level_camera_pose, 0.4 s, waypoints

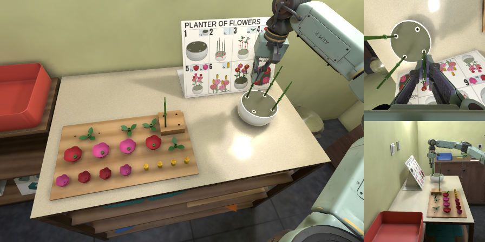R 294 454 541, 0 100 0, -99 0 13, 5. Base. Camera 629, 5 81 59, 100 -6 0
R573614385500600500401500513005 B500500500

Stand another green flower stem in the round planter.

R573614385500600500401500513022
